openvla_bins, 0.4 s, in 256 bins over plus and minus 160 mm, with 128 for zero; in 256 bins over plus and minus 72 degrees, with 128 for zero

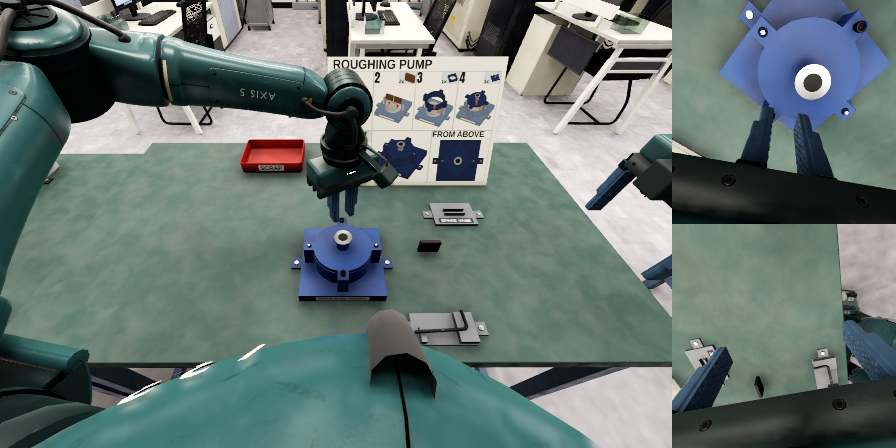R 397 13 375, 0 66 76, 0 76 -66, 110. L 11 -24 513, 0 67 75, -87 36 -33, 22. Base. Head 10 49. Camera 487, 0 -66 -75

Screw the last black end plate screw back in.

128 128 128 128 128 128 255 128 146 111 128 72 67 51 128 128 128 128 128
